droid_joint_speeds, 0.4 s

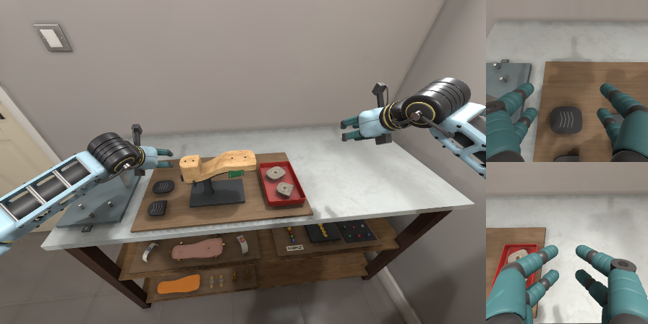R joints 61 75 -40 108 -113 71 -61, 578 -381 250, 72 0 -69, 0 -100 0, 21, tips 19 -19 131, 19 19 131, -19 19 131, -19 -19 131. L joints 65 50 -62 102 -138 69 -40, 641 227 143, 73 -1 -69, -1 -100 0, 82, tips 19 49 131, 19 -49 131, -19 -49 131, -19 50 131. Torso joints 624. Base. Camera 138 -10 534, 76 -8 -64, -11 -99 0

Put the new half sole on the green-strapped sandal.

[0.00, 0.00, 0.00, 0.00, 0.00, 0.00, 0.00, 0.81, 0.000, 0.000, 0.000, 0.000, 0.000, 0.000, 0.000, 0.000, 0.000, 0.000, 0.000, 0.000, -0.17, -0.02, -0.08, -0.07, -0.19, -0.20, 0.09, 0.26, 0.000, 0.000, 0.000, 0.000, 0.000, 0.000, 0.000, 0.000, 0.000, 0.000, 0.000, 0.000, 0.000, 0.000, 0.000, 0.000]
